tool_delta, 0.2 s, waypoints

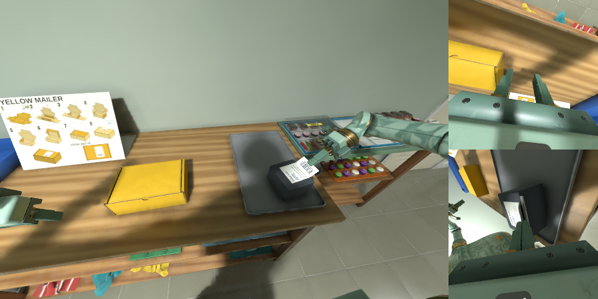R 325 411 375, -73 64 -26, 60 77 22, 0. L -431 363 153, -6 94 34, -98 0 -18, 40. Base. Head -13 42. Camera 517, 0 68 74, 100 0 0

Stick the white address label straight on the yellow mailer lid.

R500486490499500500500 L500500500 B500500500
